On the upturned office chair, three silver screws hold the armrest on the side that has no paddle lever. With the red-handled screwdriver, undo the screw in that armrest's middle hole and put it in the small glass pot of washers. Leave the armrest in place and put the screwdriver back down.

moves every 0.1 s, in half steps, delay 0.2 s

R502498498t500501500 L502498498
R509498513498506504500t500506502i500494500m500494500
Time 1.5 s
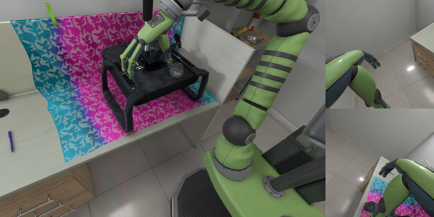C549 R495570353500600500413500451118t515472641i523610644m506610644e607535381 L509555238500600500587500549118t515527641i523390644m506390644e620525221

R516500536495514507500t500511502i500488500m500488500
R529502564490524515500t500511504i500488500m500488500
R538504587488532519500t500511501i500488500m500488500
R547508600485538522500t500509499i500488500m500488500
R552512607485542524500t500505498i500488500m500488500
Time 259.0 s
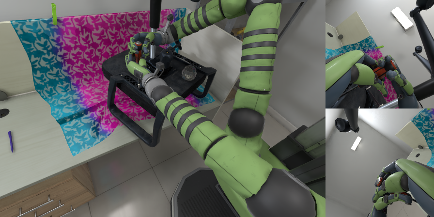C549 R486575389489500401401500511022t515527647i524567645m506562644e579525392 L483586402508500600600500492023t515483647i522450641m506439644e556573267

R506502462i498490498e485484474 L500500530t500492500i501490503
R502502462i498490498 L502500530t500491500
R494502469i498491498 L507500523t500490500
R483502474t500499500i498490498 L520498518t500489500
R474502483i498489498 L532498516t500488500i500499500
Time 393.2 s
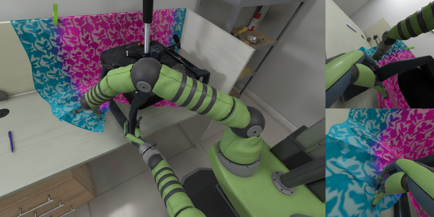C549 R418690397513599505454501589027t514517646i523568644m506551644e493572348 L478660369495501600600499505021t514485648i522445644m506455643e545616242

Rt501505500i500496500m500495500
Rt501505500i500496500m500495500
R502504498t501505500i500495500m500494500
Rt501505500i500495500
R502506498t501505500i500495500
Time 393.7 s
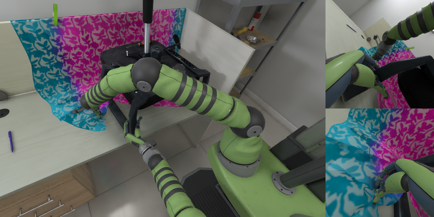C549 R418690397513599505454501589017t514522647i523563644m506544644e493572348 L478660369495501600600499505021t514485648i522445644m506455643e545616242

Rt500505500i500495500
Rt500505500i500495500
Rt501505500i500495500
Rt501505500i500494500
Rt501505500i500494500
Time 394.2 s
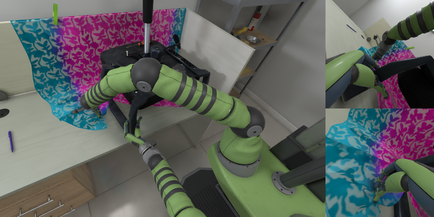C549 R418690397513599505455501589008t514526646i523556644m506541644e493572348 L478660369495501600600499505021t514485648i522445644m506455643e545616242

R504504496t501505500i500494500
Rt501505500i500500499
R504506496t501503500i499497499m500498499
Rt501517499i498489495m499494496
Rt502532496i496482492m499490494
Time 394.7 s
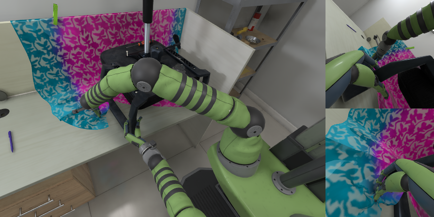C549 R418690397513599505455501589003t515528646i523551644m506542644e493572348 L478660369495501600600499505021t514485648i522445644m506455643e545616242

Rt503540493i496482490m499487492
hold
Rt504538493
R504506500i497486493
hold
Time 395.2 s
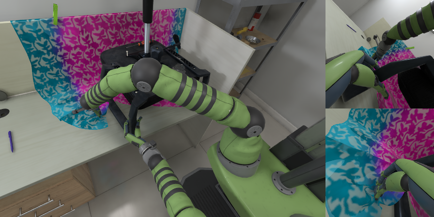C549 R418691397513599505454501589000t513533646i521542640m504542644e493572348 L478660369495501600600499505021t514485648i522445644m506455643e545616242

Rt505538493
hold
Rt505538492i494489494
hold
hold
hold
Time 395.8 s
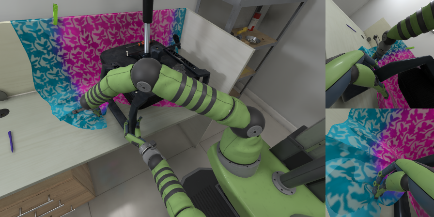C549 R418691397513599505455501589000t514536646i525538640m504543644e493572348 L478660369495501600600499505021t514485648i522445644m506455643e545616242

Rt504537492i493489494
R506500497
R509492491
R512486483
R515484474t504536492i493489493
R518484466t504535492i494489494
R521490462t504535491
R521492460i494487492
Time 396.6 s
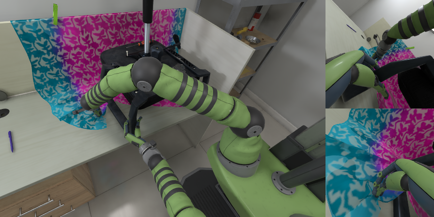C549 R420689394513599505455501589000t514541645i524537640m503545645e494569346 L478660369495501600600499505021t514485648i522445644m506455643e545616242

R521496460i495484490
R523496460
R523498462i495485491
R523498460
R521496460
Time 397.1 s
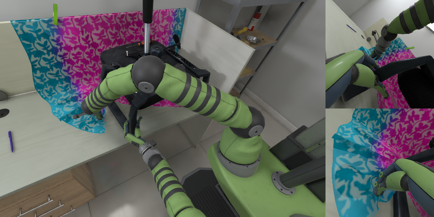C549 R423688387513599505455501589000t514542645i522538641m503546645e495565340 L478660369495501600600499505021t514485648i522445644m506455643e545616242

R521496460
R521496460
R521498458
R521498458t505532492
R521498456 Lt503473499
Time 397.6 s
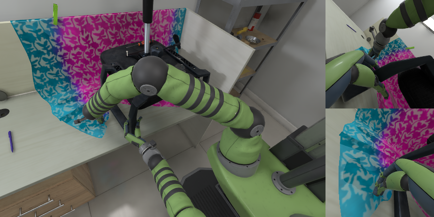C549 R427688381513599505455501589000t513543645i522538641m503546645e496563336 L478660369495501600600499505021t514485648i522445644m506455643e545616242

R521498458
R517500462
R513500473
hold
hold
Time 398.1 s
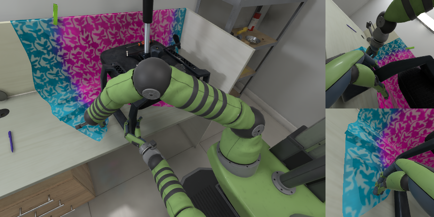C549 R430688374512599506454500589000t513545645i522539642m503550647e497560330 L478660369494501600600499506021t515486648i522445644m506455643e545616242

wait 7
R501498494
hold
hold
hold
hold
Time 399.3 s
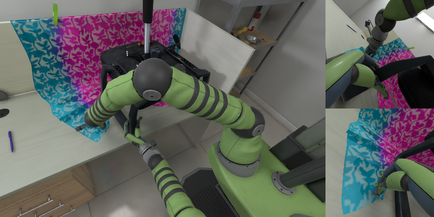C549 R431688373513599506455501589000t512545645i522539641m502551648e498560329 L478660369494501600600499506021t515486648i522445644m506455643e545616242

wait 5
R506498485
R509498473e503496494
R511498461
R512498453
R514498449
R514498447
R515500443
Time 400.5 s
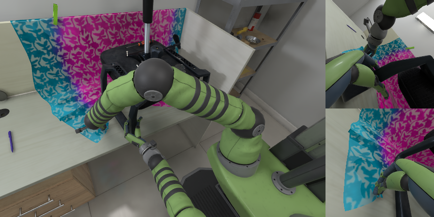C549 R432688369513599506455500589000t513546645i522539642m502552649e499559327 L478660369494501600600499506021t515486648i522445644m506455643e545616242

R513500441i495483490
R513500439
R509504427
R515498457t505524492 L498498502
R515496459
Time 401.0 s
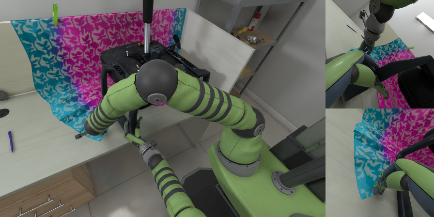C549 R435688359513599505454501589000t513551644i522538641m503547647e500557321 L478660369494501600600499506021t515486648i522445644m506455643e545616242

R511496471 L498498500
Rt501485501i502507503m503499497
hold
Ri501506503
R502498500i501503502m500498499 L502498500500500500500
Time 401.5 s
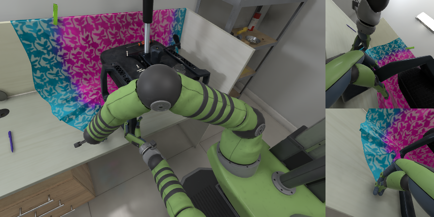C549 R437688354513599505455501589000t514548644i523540642m505546646e501557318 L478660369495501600600499505021t515486648i522445644m506455643e545616242

Rt501487500i502503502
Ri502503502m499499500
hold
Ri502503502
Rm499501501
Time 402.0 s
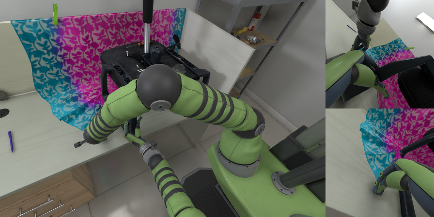C549 R437688354513599505455501589000t515546644i524541643m504545645e501557318 L478660369494501600600499506021t515485648i522444644m506455643e545616242

Rt500489500
Ri502503502
Rt500490499
Rt499490499i502502502
hold
hold
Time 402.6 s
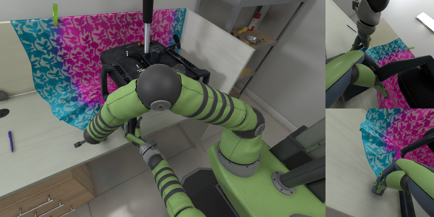C549 R437688354513599505455501589000t515546644i526543645m503545646e501557318 L478660369494501600600499506021t515485648i522444644m506455643e545616242

hold
hold
hold
hold
hold
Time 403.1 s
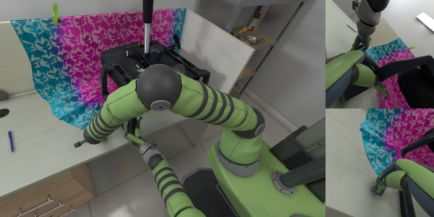C549 R437688354513599505455501589000t515546644i528544646m503545646e501557318 L478660369494501600600499506021t515485648i522444644m506455643e545616242

hold
hold
Ri499500499
hold
Ri499500500
hold
hold
Rt499489499
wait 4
Rm499501501
hold
hold
Rm500501500
hold
